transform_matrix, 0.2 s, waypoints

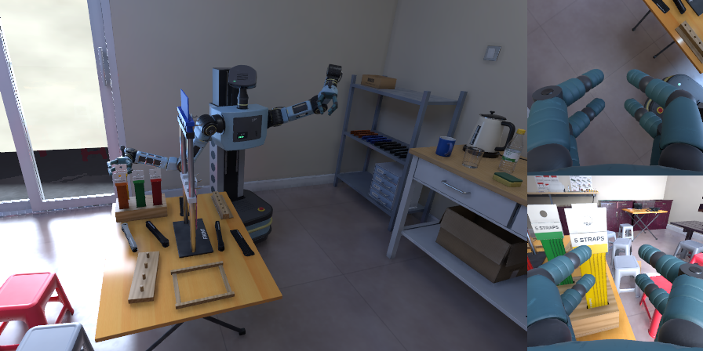R 27 -702 648, 87 -50 1, -50 -87 0, 47, tips 18 -32 130, 19 32 131, -19 32 131, -19 -32 131. L 488 223 972, 33 -44 -84, -80 -60 0, 22, tips 19 19 131, 19 -19 131, -19 -20 131, -19 19 130. Base. Camera 1593 -991 1303, -73 56 -40, 58 81 6
right matrix: -0.004 -0.496 0.869 0.027 0.007 -0.869 -0.496 -0.702 1.000 0.004 0.007 0.648; gripper: 0.047; thumb: 0.018 -0.032 0.130; index: 0.019 0.032 0.131; middle: -0.019 0.032 0.131; ring: -0.019 -0.032 0.131
left matrix: 0.503 -0.800 0.328 0.488 -0.668 -0.601 -0.440 0.223 0.548 0.002 -0.836 0.972; gripper: 0.022; thumb: 0.019 0.019 0.131; index: 0.019 -0.019 0.131; middle: -0.019 -0.020 0.131; ring: -0.019 0.019 0.130
base: 0.000 0.000 0.000

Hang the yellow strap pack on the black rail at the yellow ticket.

right matrix: -0.028 -0.313 0.949 0.033 0.017 -0.950 -0.312 -0.688 0.999 0.007 0.032 0.614; index: 0.019 0.031 0.131; middle: -0.019 0.031 0.131; ring: -0.019 -0.031 0.131
left gripper: 0.023; thumb: 0.019 0.020 0.130; index: 0.019 -0.020 0.131
